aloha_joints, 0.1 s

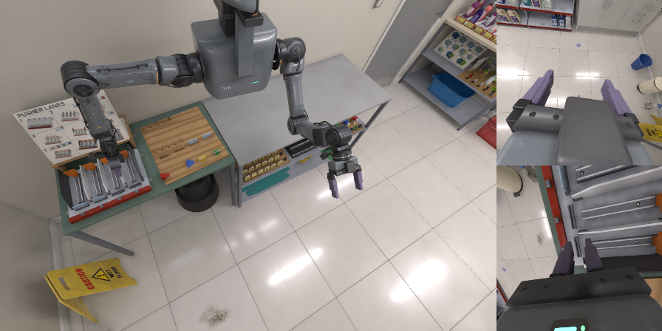R joints -27 109 -70 100 18 -7 -1, 111 -701 1000, 20 -22 -96, -97 -16 -16, 24. L joints 33 2 -9 105 20 -86 -11, 675 220 1327, 78 0 -62, 0 -100 0, 94. Torso joints 639. Base. Camera 853 -270 2075, -46 20 -87, 33 94 4
[0.573, 0.029, -0.157, 1.836, 0.342, -1.505, -0.184, 1.00, -0.472, 1.903, -1.222, 1.740, 0.308, -0.122, -0.014, 0.25, 0.639, 0.000, 0.000, 0.000]

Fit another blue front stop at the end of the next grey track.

[0.573, 0.030, -0.158, 1.836, 0.342, -1.505, -0.183, 1.00, -0.476, 1.886, -1.302, 1.870, 0.453, -0.246, -0.096, 0.25, 0.639, 0.000, 0.000, 0.000]
